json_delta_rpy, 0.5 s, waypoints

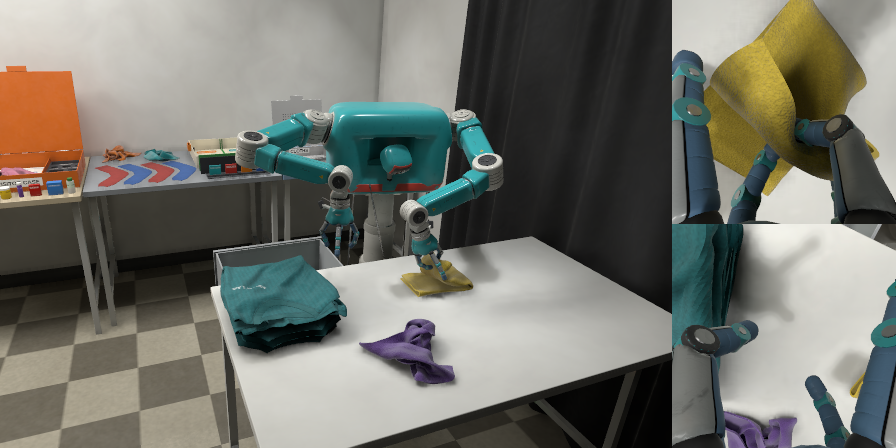R 384 -229 958, 0 1 -100, 21 98 1, 60, tips 0 -37 123, 96 0 109, 0 37 123, -96 0 108. L 403 78 872, -7 40 -91, -17 90 40, 3, tips 0 12 121, 82 0 119, 0 -5 118, -76 0 122. Base. Camera 1773 -472 1615, -91 15 -39, 15 99 3

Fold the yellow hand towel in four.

{"right": {"position": {"x": -0.3, "y": 0.0, "z": 0.1}, "thumb": {"thumb_x": 0.0, "thumb_y": -0.3, "thumb_z": 0.0}, "index": {"index_x": 0.4, "index_y": 0.0, "index_z": -0.2}, "middle": {"middle_x": 0.0, "middle_y": 0.1, "middle_z": -0.1}, "ring": {"ring_x": -0.2, "ring_y": 0.0, "ring_z": 0.1}}, "left": {"position": {"x": 0.4, "y": -3.9, "z": -6.9}, "rotation": {"roll": 1.6, "pitch": 0.7, "yaw": 0.0}, "grip": 0.00, "thumb": {"thumb_x": 0.0, "thumb_y": -17.8, "thumb_z": -11.8}, "index": {"index_x": -0.2, "index_y": 0.0, "index_z": 0.1}, "middle": {"middle_x": 0.0, "middle_y": 21.6, "middle_z": -17.0}, "ring": {"ring_x": -0.1, "ring_y": 0.0, "ring_z": -0.1}}, "base": {"forward": -0.1, "left": 0.0, "turn_left": 0.0}}
